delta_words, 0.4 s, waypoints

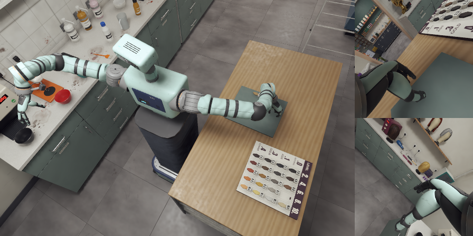R -745 784 515, 0 100 0, -48 0 -88, 81, tips 13 -10 103, 18 89 104, 3 90 105. L 463 1261 717, -5 100 2, -82 -5 57, 24, tips 13 -14 105, 13 -65 106, 5 -36 62. Base. Camera 2213, -10 86 50, 99 12 0

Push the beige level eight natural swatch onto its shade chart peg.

R away 1 L left 33 down 7 away 159 tipaway 1 cw 3t500499500i500500500m500500499 B500500500
